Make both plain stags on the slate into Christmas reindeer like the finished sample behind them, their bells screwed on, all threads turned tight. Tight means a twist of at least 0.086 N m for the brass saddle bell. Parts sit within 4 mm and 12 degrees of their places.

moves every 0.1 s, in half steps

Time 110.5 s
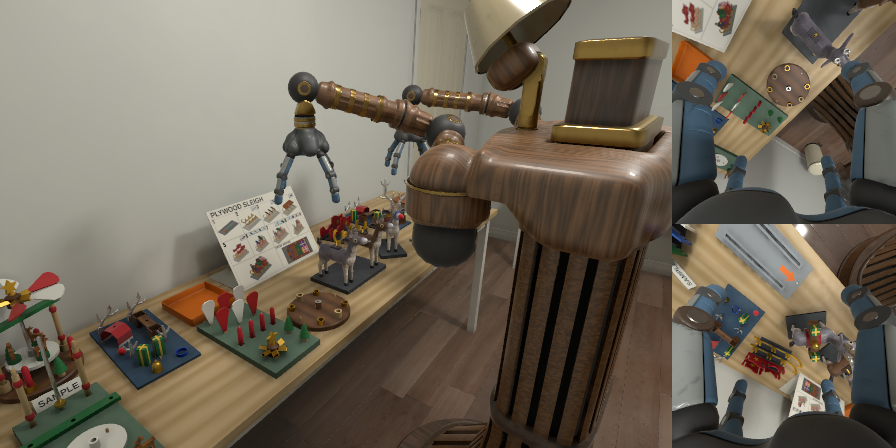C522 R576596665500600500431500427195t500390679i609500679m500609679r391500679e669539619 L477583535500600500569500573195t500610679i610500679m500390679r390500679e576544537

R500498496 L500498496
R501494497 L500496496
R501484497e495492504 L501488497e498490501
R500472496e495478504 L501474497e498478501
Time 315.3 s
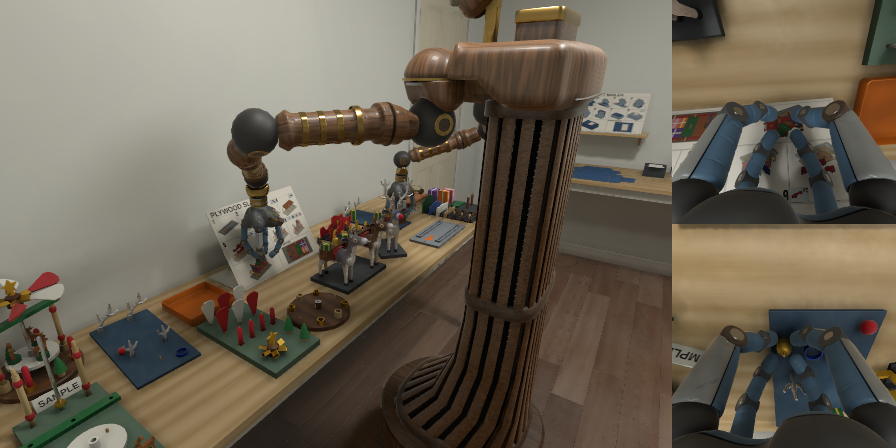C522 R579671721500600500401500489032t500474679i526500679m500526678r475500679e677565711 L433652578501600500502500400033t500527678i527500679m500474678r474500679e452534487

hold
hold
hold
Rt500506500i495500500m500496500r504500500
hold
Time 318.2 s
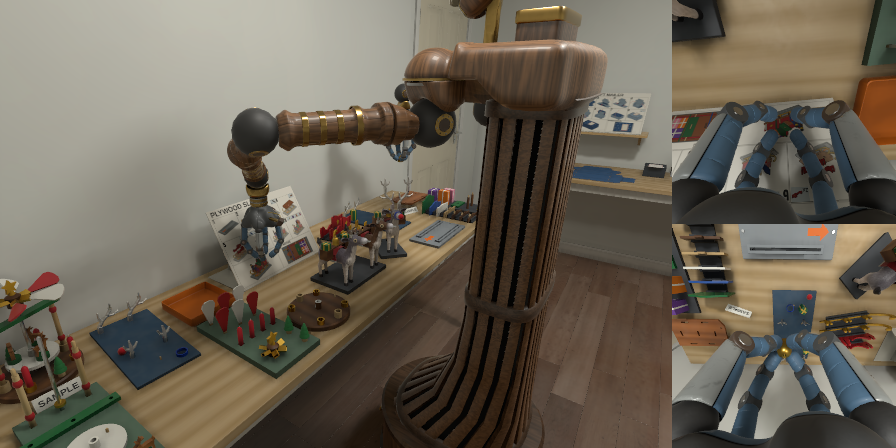C522 R575595714500600501401500488017t500483679i518500679m500520678r481500678e681522713 L433651578501600500502500400033t500527678i527500679m500474678r474500679e452534487

R458468411498494501500e445478518
R455488404497494499500e436488522
R456496401499494498500e426496525
R455500400498494501500e422496522
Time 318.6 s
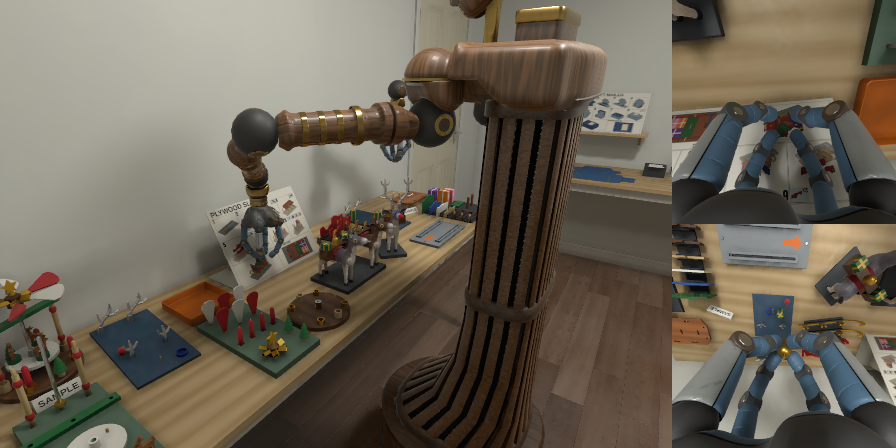C522 R566592693500600501401501483017t500483679i518500679m500520678r481500678e668518717 L433652578501600500502500400033t500527678i527500679m500474678r474500679e452534487

R456500401498494501500e417492520
R456500401498494501500e410496519
R456498401498494501500e404494515
R456498401498492501500e397496511
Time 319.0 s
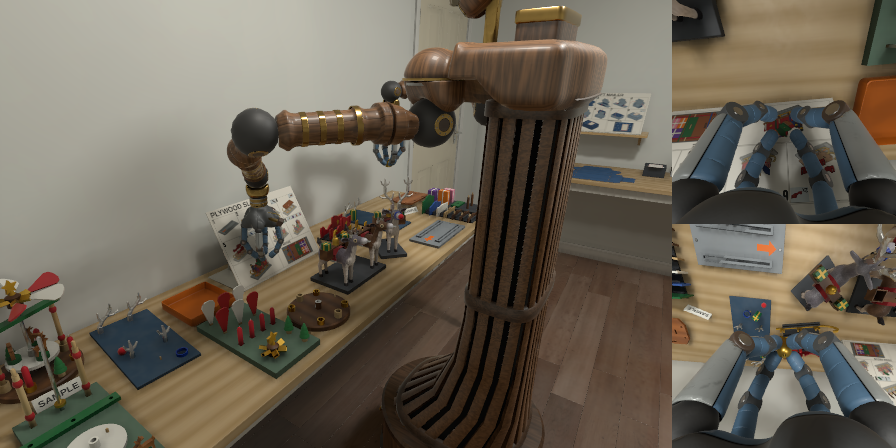C522 R555592671500600501402501479017t500483679i518500679m500520678r481500678e649516721 L433652578501600500502500400033t500527678i527500679m500474678r474500679e452534487

R456500401498492501500e391498505
R455500404498494501500e388498500
R457498403498494501500e385498493
R457498403498494501500e384496486
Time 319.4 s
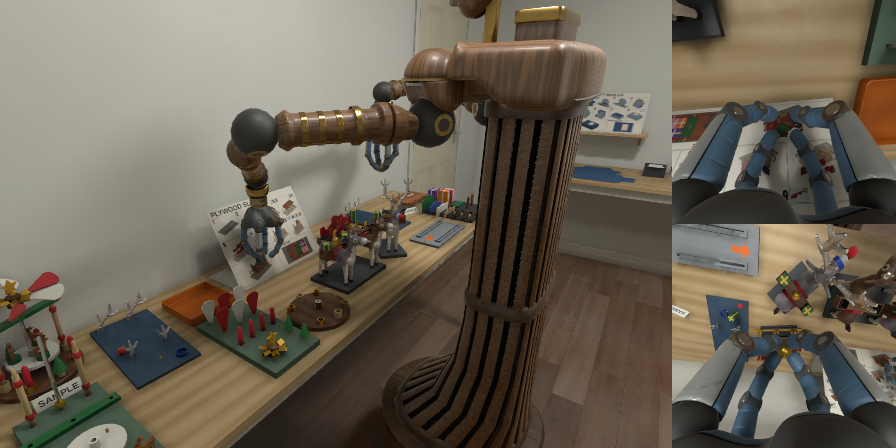C522 R545592650500600501403501474017t500483679i518500679m500520678r481500678e624514721 L433652578501600500502500400033t500527678i527500679m500474678r474500679e452534487

R457500403498494501500e380500477
R458500402498494501500e381502470
R458498402498494501500e385498464
R457498403499494503500e388498456
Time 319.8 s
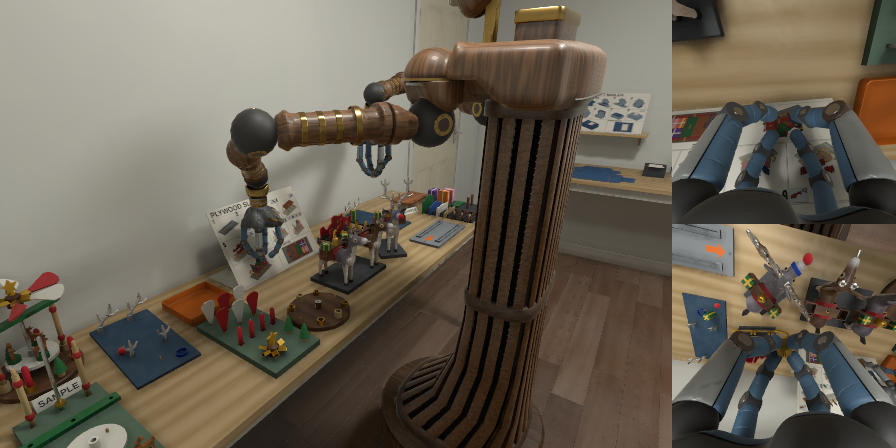C522 R535592628501600501405501470017t500483679i518500679m500520678r481500678e597512714 L433652578501600500502500400033t500527678i527500679m500474678r474500679e452534487

R457500405499494503500e392504450
R457506405498494501500e397506447
R463524412498494501500
R469550426498494501500
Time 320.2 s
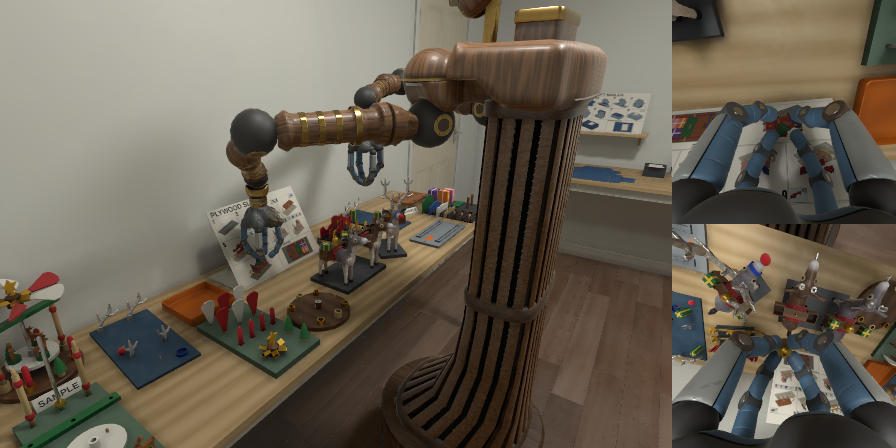C522 R525596607501600501406501465017t500483679i518500679m500520678r481500678e573513701 L433652578501600500502500400033t500527678i527500679m500474678r474500679e452534487

R479574448
R490594474499498503500e462560480
R499600492e481558491
R504598498e489558496
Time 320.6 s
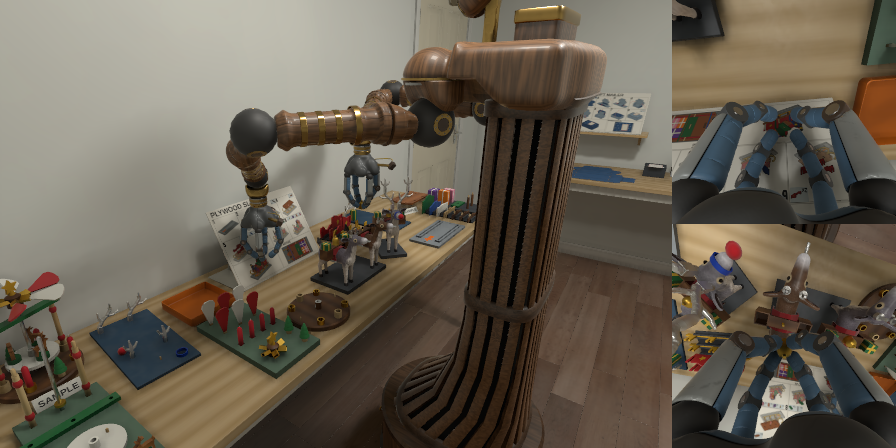C522 R522614602501600501407501464017t500483679i518500679m500520678r481500678e563525695 L433652578501600500502500400033t500527678i527500679m500474678r474500679e452534487

R505586502e495554498
R503564503
R503540501
R503516501
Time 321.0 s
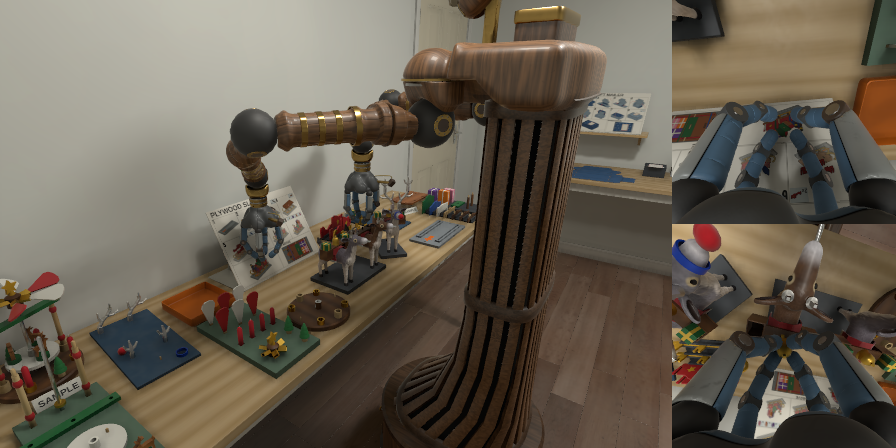C522 R522629602500600500407500464017t500483679i518500679m500520678r481500678e562534695 L433652578501600500502500400033t500527678i527500679m500474678r474500679e452534487

hold
hold
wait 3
R503500501
hold
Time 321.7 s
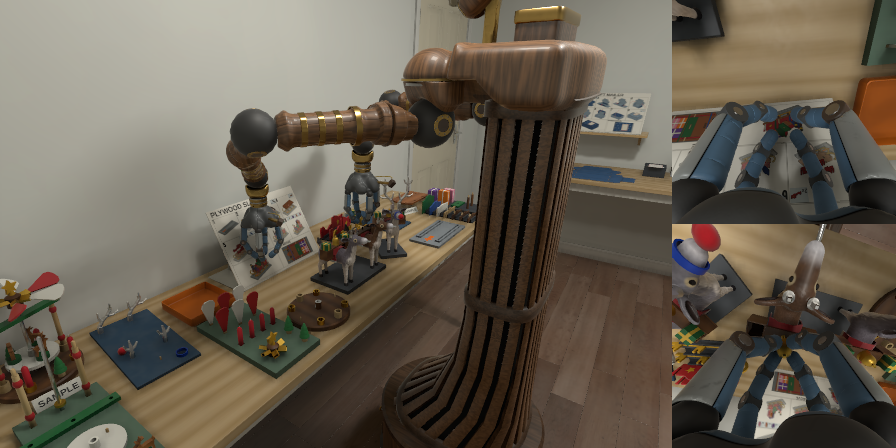C522 R523630602500600500407500464017t500483679i518500679m500520678r481500678e562534695 L433652578501600500502500400033t500527678i527500679m500474678r474500679e452534487

R505498502
hold
hold
hold
R504500500
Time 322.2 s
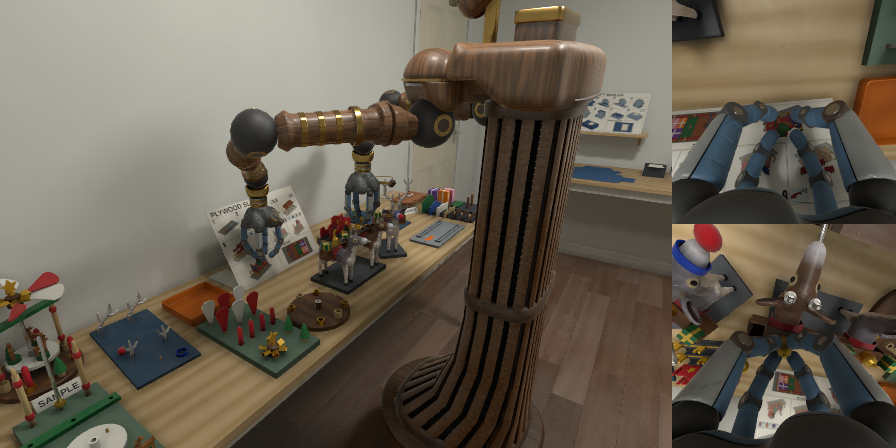C522 R523630602500600500407500464017t500483679i518500679m500520678r481500678e562534695 L433652578501600500502500400033t500527678i527500679m500474678r474500679e452534487

R508502499
R506504499
R504504500
R503506501
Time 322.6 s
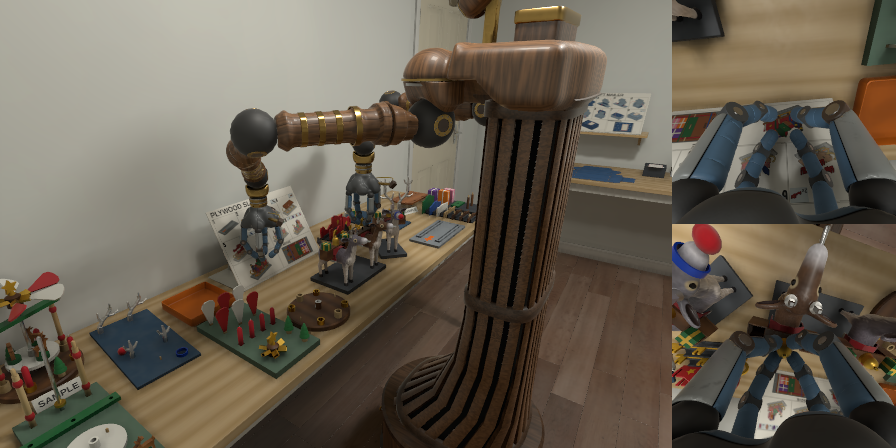C522 R524631602500600500407500464017t500483679i518500679m500520678r481500678e562535695 L433652578501600500502500400033t500527678i527500679m500474678r474500679e452534487

R503506501
R503506501
R504508498
R504508498
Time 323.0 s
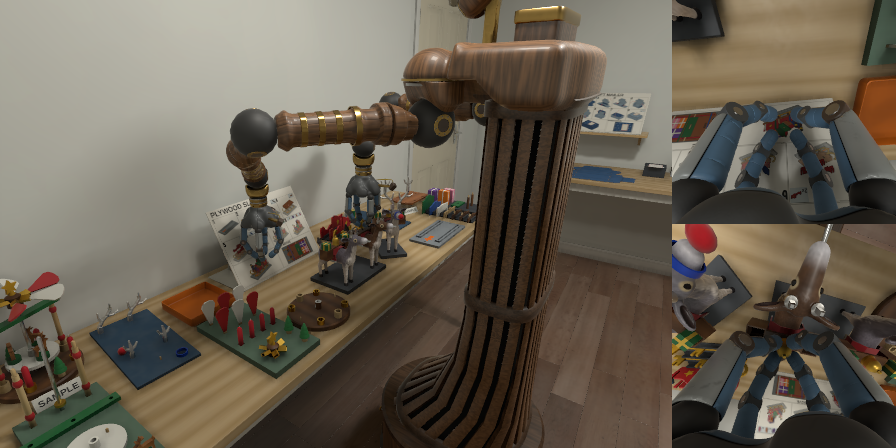C522 R524633602500600500407500464017t500483679i518500679m500520678r481500678e562536695 L433652578501600500502500400033t500527678i527500679m500474678r474500679e452534487

R503508501
R503508501
R504506500
R504504500
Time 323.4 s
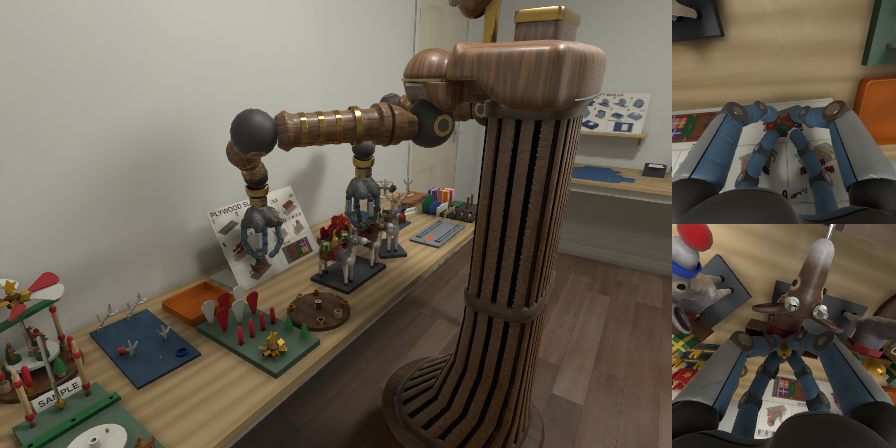C522 R524635602500600500407500464017t500483679i518500679m500520678r481500678e562538695 L433652578501600500502500400033t500527678i527500679m500474678r474500679e452534487

hold
hold
R504500498500540500500t500505497i492500496m499492496r507498496e500508500
R504500498500580500500
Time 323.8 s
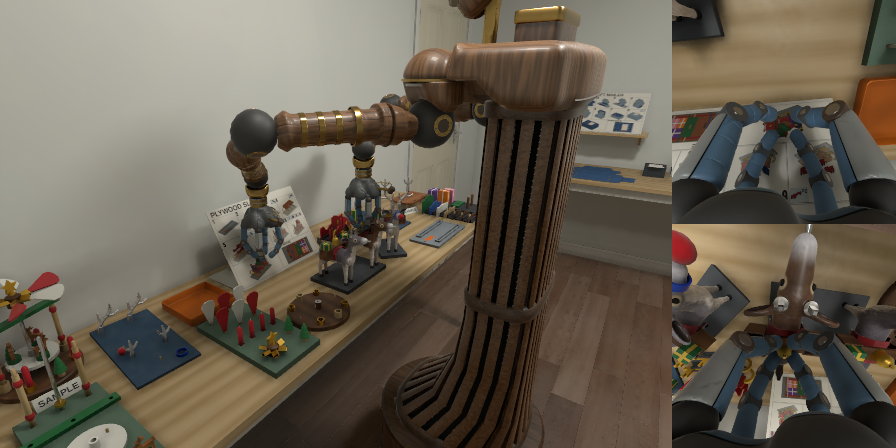C522 R523635602500600500401500484018t500483679i518500679m499520678r481500678e562538695 L433652578501600500502500400033t500527678i527500679m500474678r474500679e452534487

R503498501500592500500t500506497i490500495m499491495r509498496e510530507
R503500501500592500500t500507497i489500495m499489495r510498495e510528507
R504500500500592500500t500508496i488500494m499488494r511499495
R504498500501594502500e509530505
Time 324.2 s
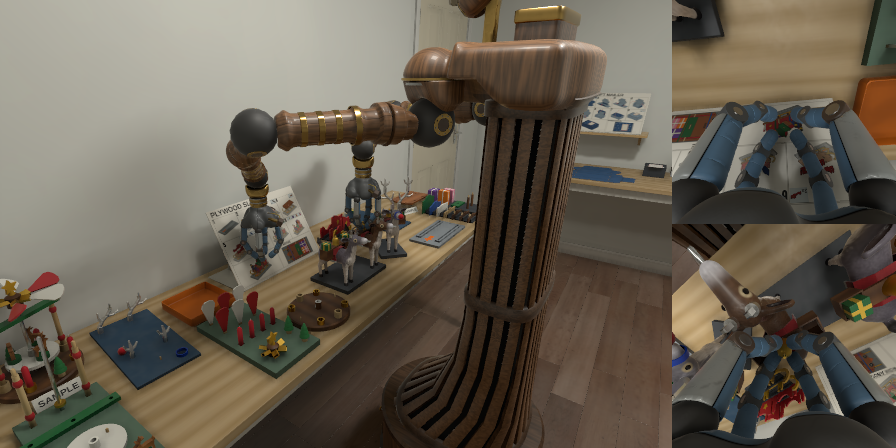C522 R523635602500600500415500553017t500483679i518500679m500520678r481500678e564545696 L433652578501600500502500400033t500527678i527500679m500474678r474500679e452534487

R505500502501594502500e508526503
R505500502500594500500
R505500502500594500500e509534500
R505500502500594500500
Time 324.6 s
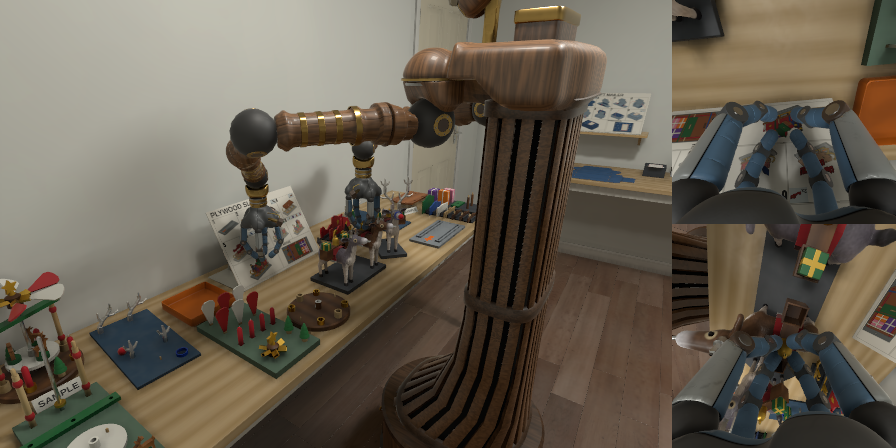C522 R523635602500600500471500596017t500483679i518500679m500520678r482500678e566551696 L433652578501600500502500400033t500527678i527500679m500474678r474500679e452534487

R505500502500586500500e505526498
R505500502500552500500
R505500502502518499500
hold
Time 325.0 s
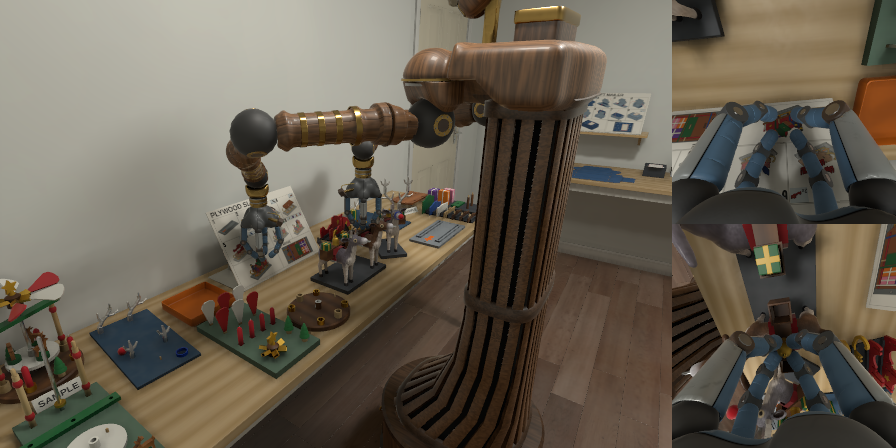C522 R523635602500600500504500600017t500483679i518500679m500519678r482499678e567555696 L433652578501600500502500400033t500527678i527500679m500474678r474500679e452534487

R507500501500498500500
hold
R503498501500500500500
hold
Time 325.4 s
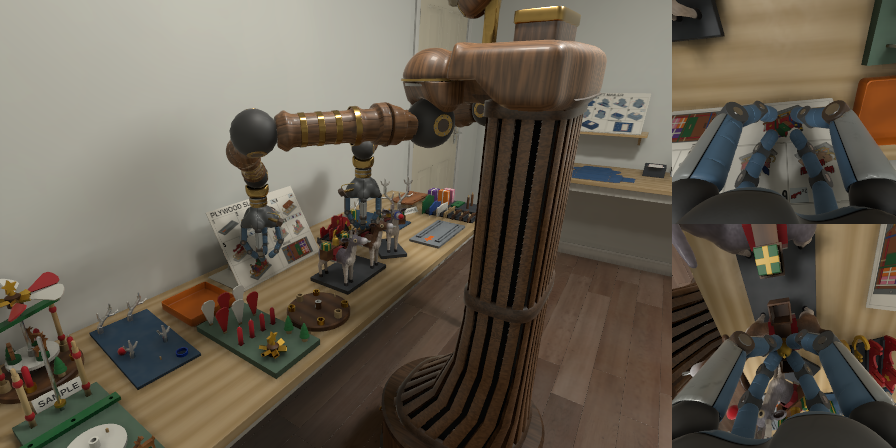C522 R523635602500600500504500600017t500483679i518500679m500519678r482499678e567555696 L433652578501600500502500400033t500527678i527500679m500474678r474500679e452534487

hold
hold
R503498501500500500500
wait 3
Rt500507496i488501494m499490495r509500495
R504500500t500503498i495500497m499496498r504500498
R507500501500498500500t500499500i501500500m500501500r499500500
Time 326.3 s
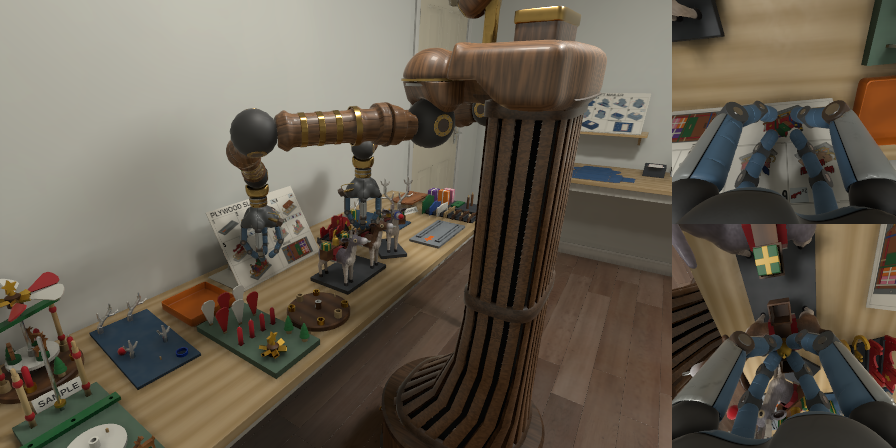C522 R523635602500600500504500600018t500482679i518500679m500520678r481499678e567555696 L433652578501600500502500400033t500527678i527500679m500474678r474500679e452534487

Rt500499500
Rt500499500i501500500m500502500r498500500
Rt500498500i501500500m500502500r497500500
Rt500496500i503500500m500504500r496500500
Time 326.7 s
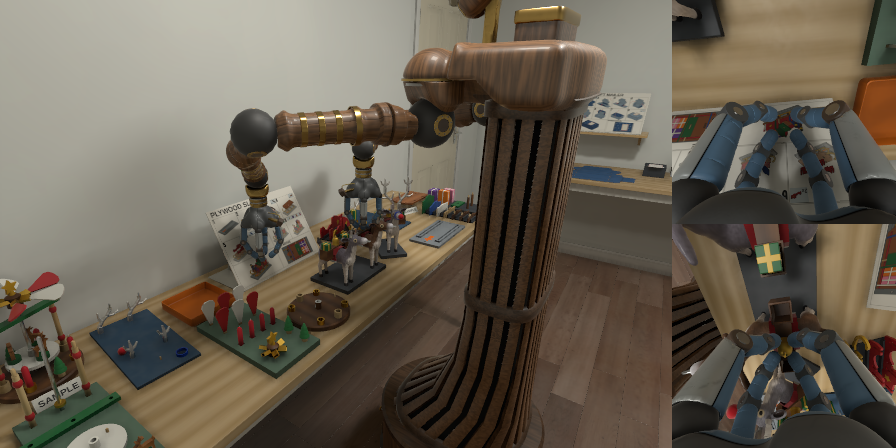C522 R523635602500600500504500600022t500480679i521499680m500522678r480499678e567555696 L433652578501600500502500400033t500527678i527500679m500474678r474500679e452534487

Rt500495499i504500499
Rm500501500
Rr498501500
Ri500501500
Rm500500501
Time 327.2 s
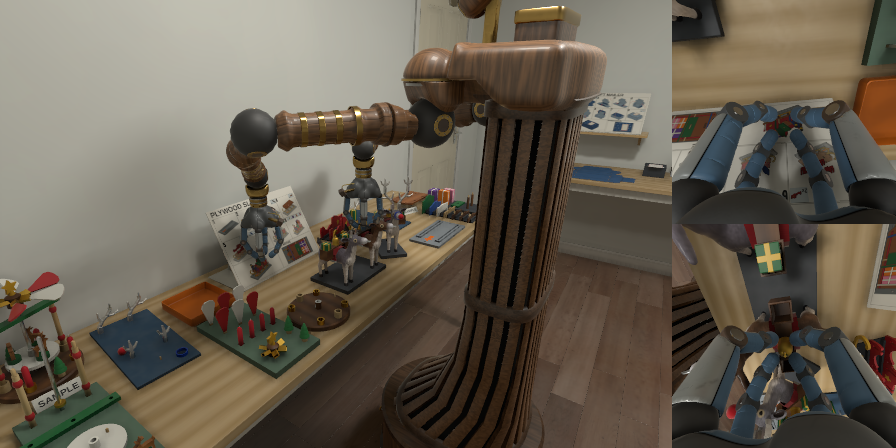C522 R524635602500600500504500600029t500475678i525500679m500524678r476500678e567555696 L433652578501600500502500400033t500527678i527500679m500474678r474500679e452534487

Ri499500500
hold
R503498501500498500500
R503498501500470500500
R503500501500430500500e490472498
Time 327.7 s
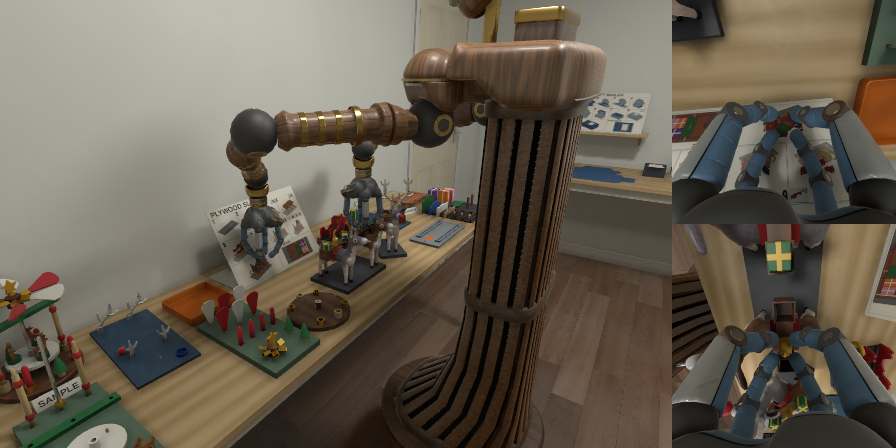C522 R523635602500600500487500599029t500475678i524500679m500524679r476500678e567555696 L433652578501600500502500400033t500527678i527500679m500474678r474500679e452534487

R504500500500408500500
R504498498500406500500
R502498499500406500500e490468498
R504500500500406500500t500500501
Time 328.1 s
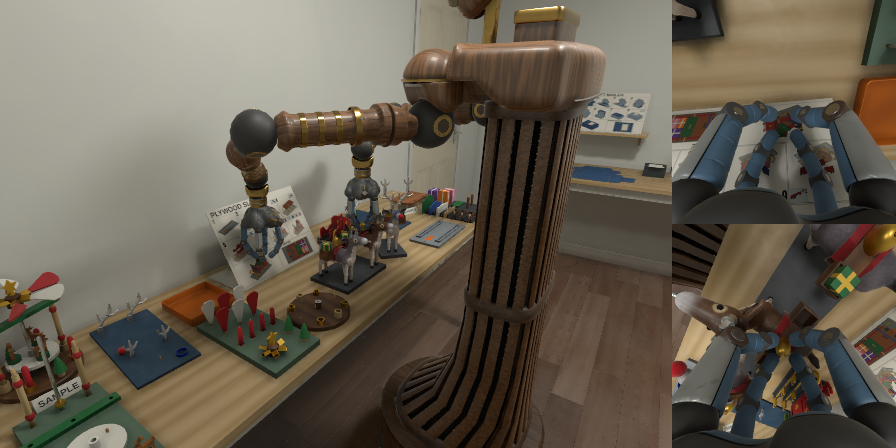C522 R523635602501600500424501565028t500476678i524500679m500524679r476500678e564547696 L433652578501600500502500400033t500527678i527500679m500474678r474500679e452534487

R508500499501406502500e493470499
R504498500501406502500e493468499
R507500501498406501500
R503498501498408501500e497476499
